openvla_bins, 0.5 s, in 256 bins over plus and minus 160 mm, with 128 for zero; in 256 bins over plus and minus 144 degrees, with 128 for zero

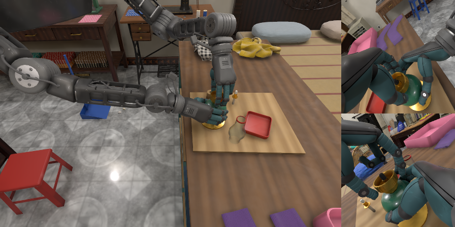R 161 -24 672, 69 -9 72, 64 52 -56, 73, tips 15 2 124, 21 90 125, 4 90 126, -12 84 122. L 157 -58 636, 3 70 71, -13 -70 70, 52, tips 15 -13 124, 24 -80 126, 7 -80 125, -10 -41 66. Base. Camera 541, -2 -71 -70

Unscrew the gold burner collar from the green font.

128 128 128 128 128 128 155 128 128 128 128 128 128 128 128 128 128 128 128 129 127 128 129 166 165 139 128 128 128 128 128 128 128 128 128 128 128 128 128 128 128
